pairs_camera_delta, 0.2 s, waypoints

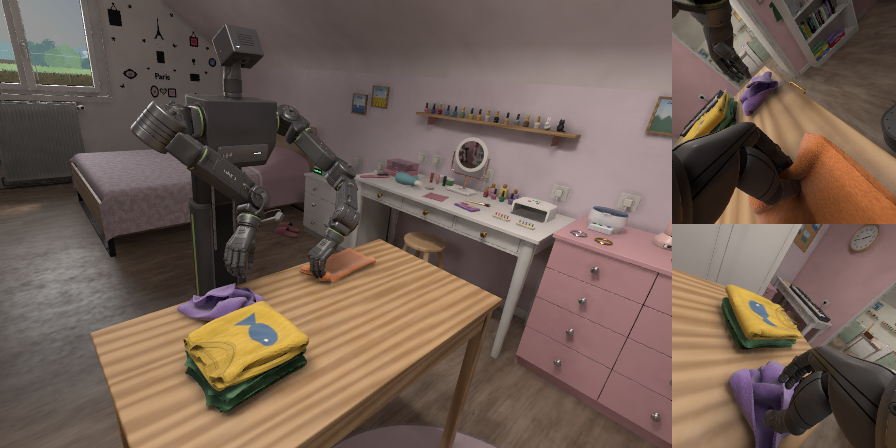R -243 124 961, -1 96 28, -22 27 -94, 36, tips 12 15 104, 17 63 105, 4 63 106, -11 64 102, -23 66 92. L -62 154 1130, -8 92 38, 74 -20 64, 6, tips 13 -22 105, 18 -41 105, 3 -41 106, -11 -39 103, -24 -41 92. Base. Camera 1387, 8 -92 -37

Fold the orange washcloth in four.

R: position x=+1 y=+0 z=+0 grip=+1 thumb thumb_x=+0 thumb_y=+0 thumb_z=+0 index index_x=+0 index_y=+1 index_z=+0 middle middle_x=+0 middle_y=-1 middle_z=+0 ring ring_x=+0 ring_y=+0 ring_z=+1 little little_x=+0 little_y=+0 little_z=+0 | L: position x=+1 y=+3 z=+3 rotation rx=+0.1 ry=-0.1 rz=+0.1 grip=-6 thumb thumb_x=+2 thumb_y=-18 thumb_z=-4 index index_x=-2 index_y=+10 index_z=-4 middle middle_x=+1 middle_y=+3 middle_z=-3 ring ring_x=+0 ring_y=+1 ring_z=+0 little little_x=+0 little_y=+1 little_z=+0 | base forward=+0 left=+0 turn_left=+0.0
